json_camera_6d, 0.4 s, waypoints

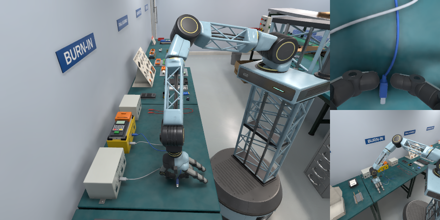R 60 318 867, 10 80 59, 99 -6 -10, 15, tips 0 -20 158, 30 124 157, 0 18 160, -30 125 157. Base. Camera 756, -2 -84 -55
{"arm": {"position": [0.060, 0.318, 0.867], "rotation": [0.044, -0.600, 0.799, 0.994, -0.057, -0.098], "gripper": 0.015, "thumb": [0.000, -0.020, 0.158], "index": [0.030, 0.124, 0.157], "middle": [0.000, 0.018, 0.160], "ring": [-0.030, 0.125, 0.157]}, "base": [0.000, 0.000, 0.000]}

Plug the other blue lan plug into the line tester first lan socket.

{"arm": {"position": [0.060, 0.323, 0.868], "rotation": [0.044, -0.600, 0.799, 0.994, -0.057, -0.098], "gripper": 0.015, "thumb": [0.000, -0.020, 0.158], "index": [0.030, 0.124, 0.157], "middle": [0.000, 0.018, 0.160], "ring": [-0.030, 0.125, 0.157]}, "base": [0.000, 0.000, 0.000]}
